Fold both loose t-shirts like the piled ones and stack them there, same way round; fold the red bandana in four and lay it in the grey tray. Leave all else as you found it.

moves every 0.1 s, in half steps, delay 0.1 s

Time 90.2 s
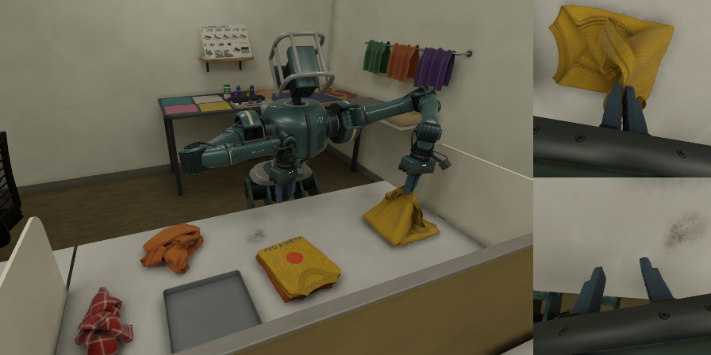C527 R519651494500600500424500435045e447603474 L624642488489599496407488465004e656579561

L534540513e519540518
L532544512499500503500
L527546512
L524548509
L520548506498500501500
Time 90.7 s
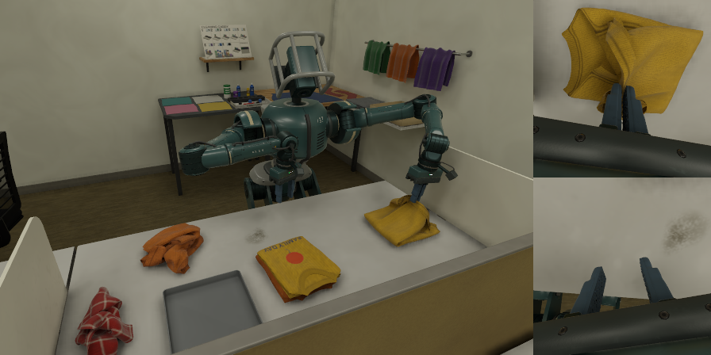C527 R519651494500600500424500435045e447603474 L634654492486599495407485465004e661588566

L516550506499500503500
L514552507499500503500
L511552504499500503500e507530506
L505546502e506528504
L503536501
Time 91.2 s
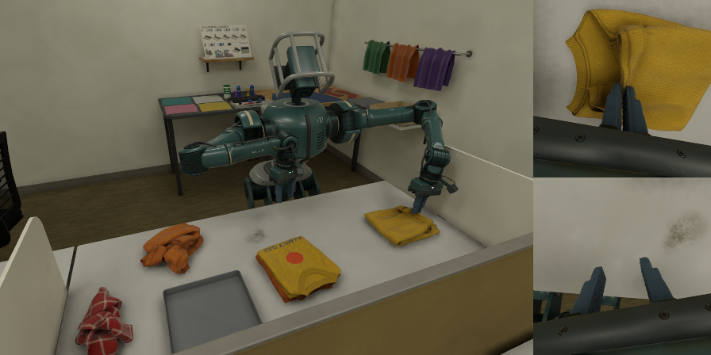C527 R518651494500600500424500435045e447603474 L638667494484599495408484466004e662594568

L505534506
hold
L509524509504498505500
hold
hold
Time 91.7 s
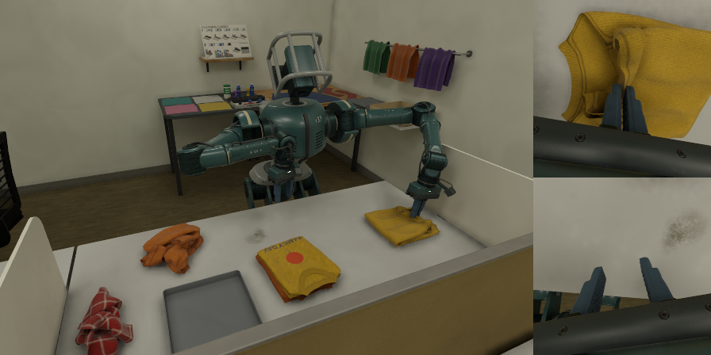C527 R517651495501600500424501435045e447603474 L637669492485599492407483467004e662596567

hold
L512524512
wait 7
Le498488501
Le494476492
Le491466491
